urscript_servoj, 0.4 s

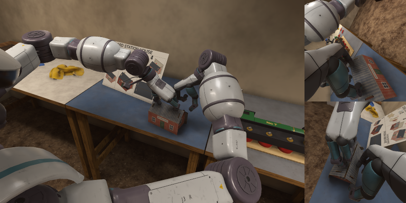R joints 103 37 -44 84 90 -102 -39, 791 -207 108, -12 -16 -98, 12 98 -17, 39, tips 22 17 145, 22 99 146, 8 54 93. L joints 136 27 -96 104 85 -45 -19, 743 -145 119, 42 -1 -91, 5 100 1, 39, tips 22 -17 145, 22 -99 146, 8 -54 93. Torso joints 279. Base. Camera 103 -441 615, 71 42 -56, 52 -85 2
servoj([1.7996, 0.6462, -0.7689, 1.4634, 1.5679, -1.7738, -0.6809]) # right
rq_move(170) # right
set_thumb([0.022, 0.017, 0.145]) # right
set_index([0.022, 0.099, 0.146]) # right
set_middle([0.008, 0.054, 0.093]) # right
servoj([2.3675, 0.4630, -1.6777, 1.8125, 1.4776, -0.7772, -0.3278]) # left
rq_move(171) # left
set_thumb([0.022, -0.017, 0.145]) # left
set_index([0.022, -0.099, 0.146]) # left
set_middle([0.008, -0.054, 0.093]) # left
set_torso([0.279])
set_base([0.000, 0.000, 0.0000])

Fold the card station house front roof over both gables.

servoj([1.7999, 0.6452, -0.7704, 1.4606, 1.5672, -1.7752, -0.6837]) # right
rq_move(171) # right
servoj([2.3579, 0.4565, -1.6779, 1.7920, 1.4899, -0.7784, -0.3462]) # left
set_thumb([0.022, -0.017, 0.146]) # left
set_index([0.022, -0.100, 0.147]) # left
set_base([0.000, 0.000, -0.0001])
